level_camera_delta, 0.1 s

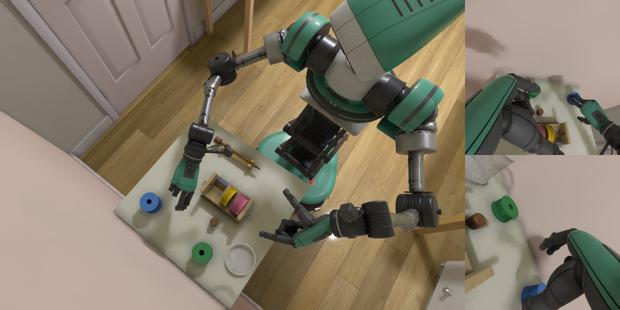R -172 874 206, -42 88 -23, -4 -27 -96, 81, tips 15 -2 125, 24 95 126, 6 95 126, -10 40 66, -21 39 60. L 99 669 107, -66 48 58, 50 -30 81, 72, tips 15 12 123, 16 -105 124, 6 -44 75, -10 -40 66, -22 -39 60. Camera 1885, -1 93 37, 100 1 0

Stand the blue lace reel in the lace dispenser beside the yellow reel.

R475509498505495517501t500501500i500500500m500500500r500500500l500500500 L500500500500500500499t500500500i500500500m500500500r500500500l500500500
